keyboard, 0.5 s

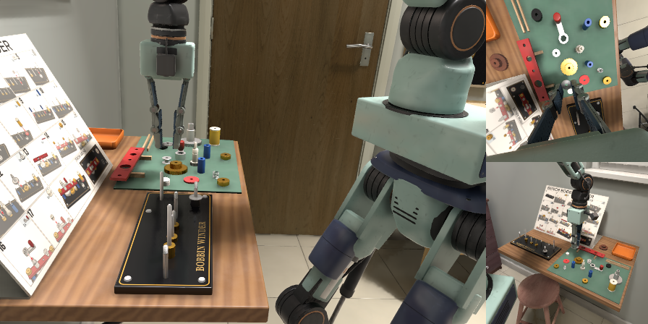R -132 247 768, 0 100 0, 100 0 8, 21. Base. Camera 1137, 3 35 94, 100 -7 0

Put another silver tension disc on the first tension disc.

> d52 r10 s99 x5
